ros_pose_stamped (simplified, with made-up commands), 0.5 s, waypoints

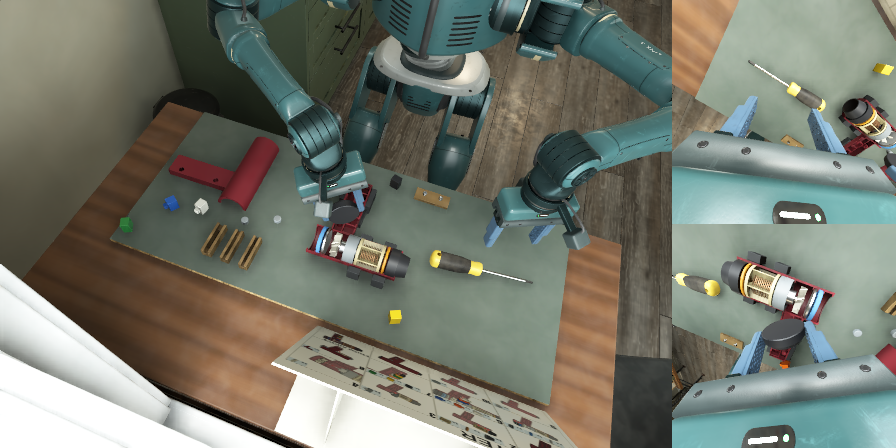R 520 -36 139, -11 21 -97, 51 -83 -24, 55. L 477 261 156, 0 0 -100, 44 -90 0, 72. Base. Camera 973 99 839, -51 -16 -85, -36 93 3
right_pose: {position: {x: 0.5200, y: -0.0359, z: 0.1389}, orientation: {x: -0.955, y: -0.271, z: 0.022, w: 0.118}}
right_gripper: {position: 0.0554}
left_pose: {position: {x: 0.4767, y: 0.2608, z: 0.1565}, orientation: {x: 0.974, y: 0.227, z: 0.001, w: 0.002}}
left_gripper: {position: 0.0715}
base: {forward: 0.0000, left: 0.0000, turn_left: 0.000}

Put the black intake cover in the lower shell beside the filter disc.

right_pose: {position: {x: 0.5374, y: -0.0711, z: 0.1288}, orientation: {x: -0.791, y: -0.611, z: -0.005, w: 0.032}}
right_gripper: {position: 0.0520}
left_pose: {position: {x: 0.4769, y: 0.2605, z: 0.1562}, orientation: {x: 0.974, y: 0.227, z: 0.001, w: 0.003}}
base: {forward: 0.0000, left: 0.0002, turn_left: 0.001}
